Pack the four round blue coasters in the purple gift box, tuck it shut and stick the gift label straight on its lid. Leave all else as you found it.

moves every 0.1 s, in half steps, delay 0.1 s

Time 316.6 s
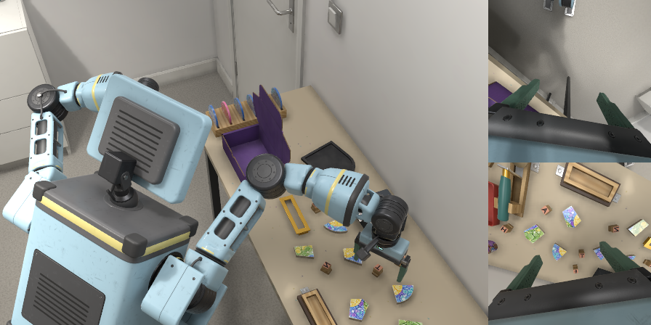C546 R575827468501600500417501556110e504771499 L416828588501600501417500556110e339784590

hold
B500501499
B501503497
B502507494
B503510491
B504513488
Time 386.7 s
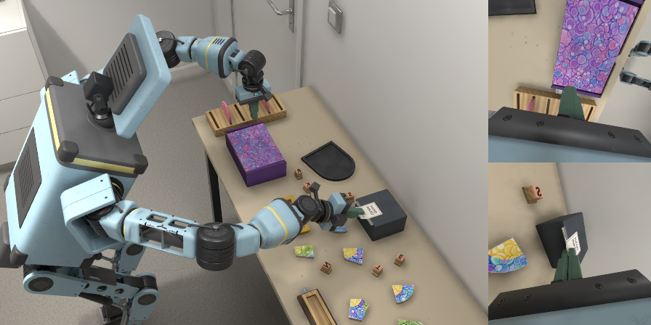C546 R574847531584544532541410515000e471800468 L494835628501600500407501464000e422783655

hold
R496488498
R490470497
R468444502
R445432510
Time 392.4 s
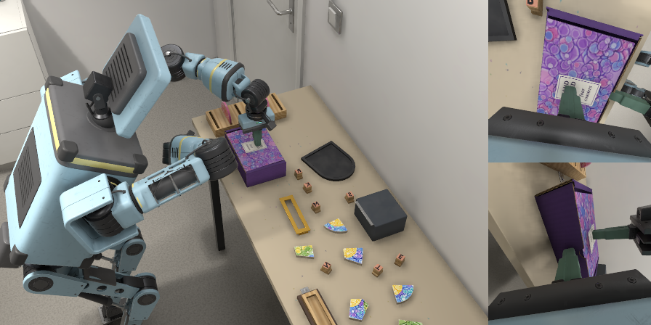C546 R476857601585542531539409514000e469791535 L496849609501600500406501465000e428789645

L461510485
L461508485
L461508485
L470508489
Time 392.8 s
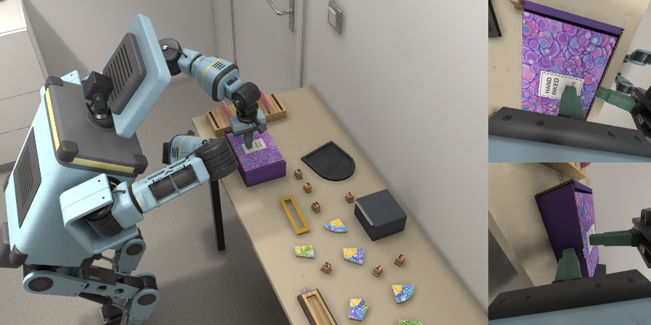C546 R476857602585542531540409514000e469791535 L489850607502600500406501465000e425787650

hold
L492508498
hold
hold
R501468476495500511500 L495472502
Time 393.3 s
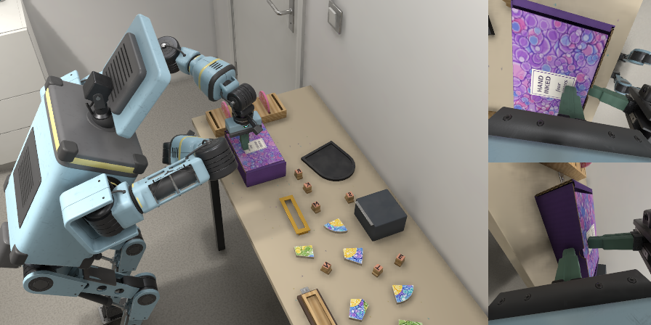C546 R476857602585542531540409514000e469791535 L486850606501600500406501465000e424786652

R501436449492500521500 L495438506500500504540
R515426431490500524500 L496416516500500500540e483456503
R530436428490500524540 L494422530500500500540
R545444429489500526540 L491432549500500500540
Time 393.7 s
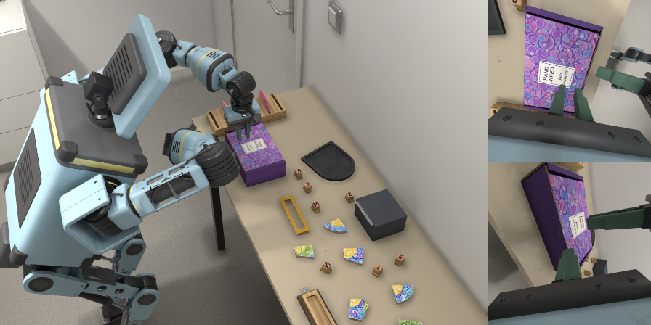C546 R479843589577557528554418520008e472779514 L485835609500600500406500465032e421779653

R551448430490498524540e494462369 L491440558499500502540
R554448429492498521540e493486373 L489444562500500500540
R551450434494500517540e493508389 L489448557500500500529
R532472458497500510539e495512435 L493470537
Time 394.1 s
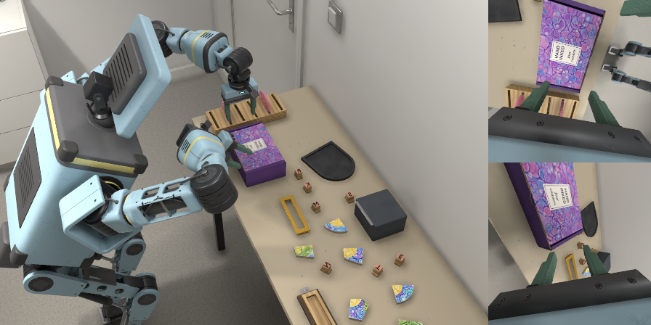C546 R488833575568569526564427524058e471774493 L483824621500600500406500465082e417775658

R512490486e497504479
R502500501
hold
L500500500
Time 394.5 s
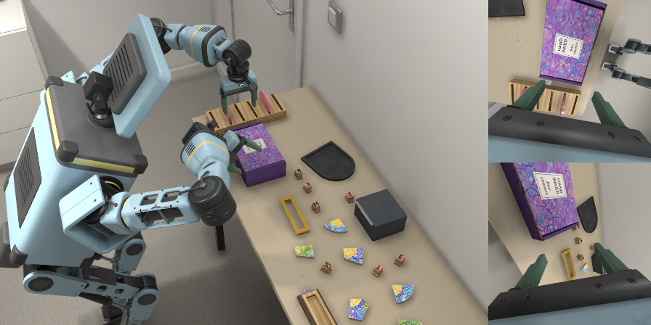C546 R491831572566571525566429525090e470776484 L483822624500600500406500465090e415774660

hold
hold
R500500500
hold
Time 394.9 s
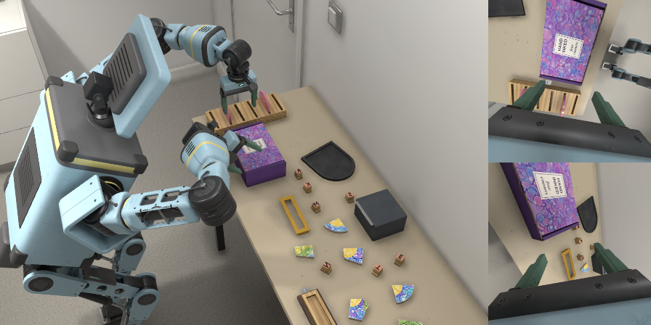C546 R491831572566571525566429525090e470776484 L483822624500600500406500465090e415774660

hold
hold
hold
hold
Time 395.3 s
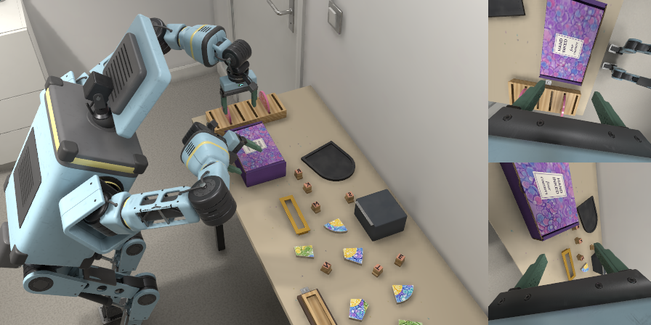C546 R491831572566571525566429525090e470776484 L483822624500600500406500465090e415774660

done
